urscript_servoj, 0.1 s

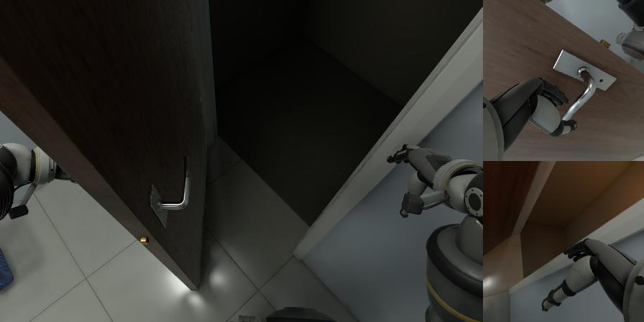R joints 12 -13 -23 131 -22 -109 8, 430 -40 1152, 0 0 -100, 100 0 0, 81, tips 13 -10 103, 18 89 104, 3 90 105, -11 90 102, -24 88 86. L joints 77 71 -121 54 -6 67 35, 462 509 1038, 37 -15 -92, -10 97 -20, 34, tips 13 -15 104, 18 -60 105, 5 -64 104, -10 -68 102, -24 -66 92. Torso joints 420. Camera 196 232 1625, 48 0 -88, 6 -100 3
servoj([0.2077, -0.2336, -0.3967, 2.2795, -0.3906, -1.9085, 0.1430]) # right
rq_move(0) # right
set_thumb([0.013, -0.010, 0.103]) # right
set_index([0.018, 0.089, 0.104]) # right
set_middle([0.003, 0.090, 0.105]) # right
set_ring([-0.011, 0.090, 0.102]) # right
set_little([-0.024, 0.088, 0.086]) # right
servoj([1.3519, 1.2426, -2.1034, 0.9385, -0.0999, 1.1764, 0.6152]) # left
rq_move(146) # left
set_thumb([0.013, -0.015, 0.104]) # left
set_index([0.018, -0.060, 0.105]) # left
set_middle([0.005, -0.064, 0.104]) # left
set_ring([-0.010, -0.068, 0.102]) # left
set_little([-0.024, -0.066, 0.092]) # left
set_torso([0.420])

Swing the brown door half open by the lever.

servoj([0.2075, -0.2333, -0.3964, 2.2806, -0.3905, -1.9089, 0.1428]) # right
servoj([1.4849, 1.3999, -2.1018, 1.1110, -0.2137, 1.0942, 0.7588]) # left
rq_move(111) # left
set_thumb([0.013, -0.010, 0.104]) # left
set_index([0.018, -0.067, 0.105]) # left
set_middle([0.003, -0.068, 0.105]) # left
set_ring([-0.010, -0.074, 0.102]) # left
set_little([-0.023, -0.072, 0.092]) # left
